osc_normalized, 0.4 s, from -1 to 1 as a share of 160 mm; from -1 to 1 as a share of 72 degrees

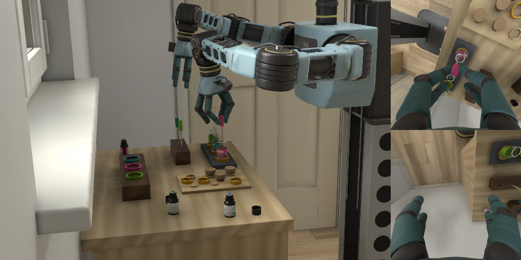R 470 -234 200, 17 -1 -99, 9 100 0, 112, tips 19 -66 131, 19 66 131, -19 66 131, -19 -66 131. L 401 63 137, -14 -9 -99, 91 37 -16, 6, tips 19 10 130, 19 -12 132, -19 -24 131, -19 24 131. Base. Camera 684 1573 522, -14 -95 -26, -99 15 -3

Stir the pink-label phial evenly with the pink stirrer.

[-0.005, 0.001, 0.002, -0.002, 0.000, 0.000, -1.00, 0.000, 0.000, 0.000, 0.000, 0.000, 0.000, 0.000, 0.000, 0.000, 0.000, 0.000, 0.000, -0.023, 0.025, -0.013, 0.074, 0.074, -0.002, 1.00, 0.000, 0.000, 0.000, 0.000, 0.000, 0.000, 0.000, 0.000, 0.000, 0.000, 0.000, 0.000, 0.000, 0.000, 0.000]
